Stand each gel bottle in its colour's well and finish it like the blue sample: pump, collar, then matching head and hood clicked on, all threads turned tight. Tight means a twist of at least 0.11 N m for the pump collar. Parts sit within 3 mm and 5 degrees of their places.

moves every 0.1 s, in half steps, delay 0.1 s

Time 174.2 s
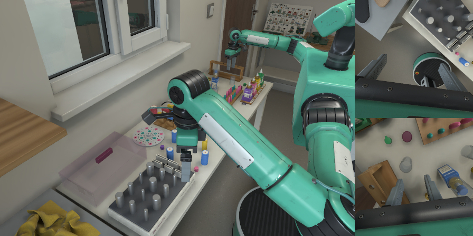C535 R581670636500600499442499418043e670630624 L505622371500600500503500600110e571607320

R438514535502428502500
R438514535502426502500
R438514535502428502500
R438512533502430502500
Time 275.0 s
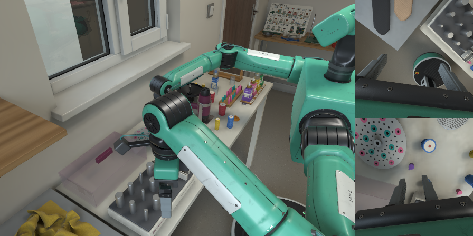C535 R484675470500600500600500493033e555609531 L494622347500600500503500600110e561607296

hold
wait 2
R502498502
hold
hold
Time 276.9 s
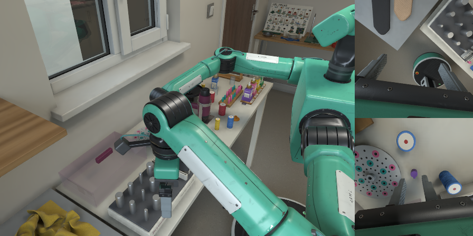C535 R483688471500600500565500424033e554615529 L494622347500600500503500600110e561607296

R502544502
R502532502500500500467
R502514502
hold
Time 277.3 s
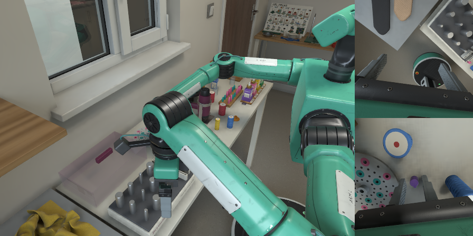C535 R483697471500600501563500423017e554619528 L494622347500600500503500600110e561607296

hold
hold
hold
R504476501498500500500
R507448503
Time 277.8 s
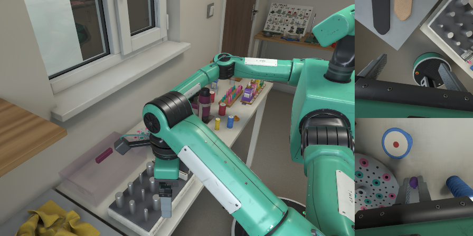C535 R483696471500600500564500423017e554618529 L494622347500600500503500600110e561607296

R510420510500494500500
R518406516500486500500
R531402526500478500500
R541410536500472500500
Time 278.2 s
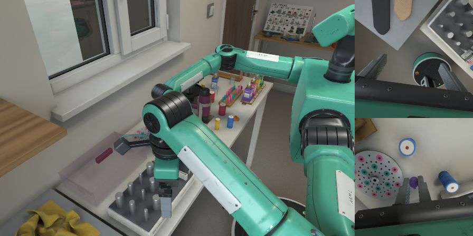C535 R486677475499600500571501429017e557607536 L494622347500600500503500600110e561607296

R552418548500470498500
R560428554500470498500
R567440559500468498500
R572450563500468498500
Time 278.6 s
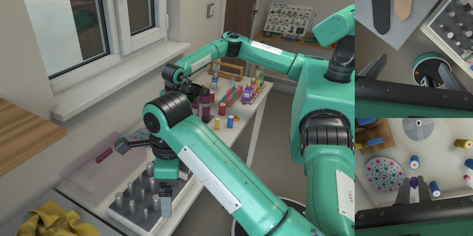C535 R498661486499600500585501448017e566598552 L494622347500600500503500600110e561607296

R573458567500470498500
R575464569502470498500
R578474570502468498500
R578478570500468498500e567492569
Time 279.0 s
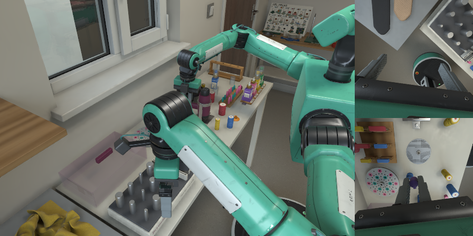C535 R514653501499600500595501469017e579595569 L494622347500600500503500600110e561607296

R578482572500470498500e573494567
R580484572500470498500
R580488572500468498500
R580492572500468498500
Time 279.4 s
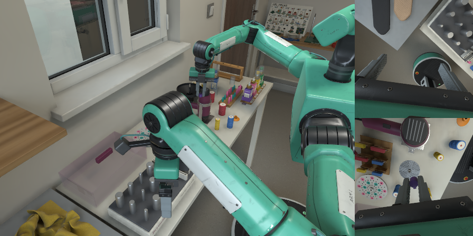C535 R530650516499600500600501492017e597595583 L494622347500600500503500600110e561607296

R581496574500468498500
R581498574500470498500
R580500572500470498500e596514544
R580500572500468498500
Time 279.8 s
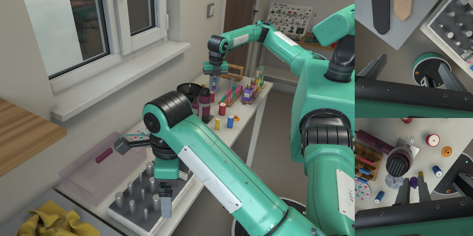C535 R547649532499600500599501515017e618598594 L494622347500600500503500600110e561607296

R580500572500468500500
R578500570500470500500
R578502570500470498500
R577504568500468498500
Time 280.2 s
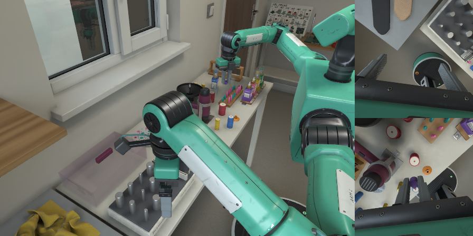C535 R564649548499600499592501538017e641604600 L494622347500600500503500600110e561607296

R580506570500468500500
R579506568500470500500
R577508568502470500500
R577510568502468500500
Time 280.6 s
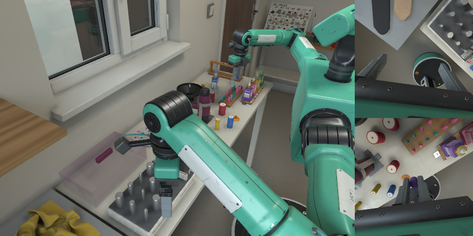C535 R581651563499600500581501559017e666612600 L494622347500600500503500600110e561607296

R577512568500468500500
R575516567500470500500
R570524562500472500500
R559528552500474500500
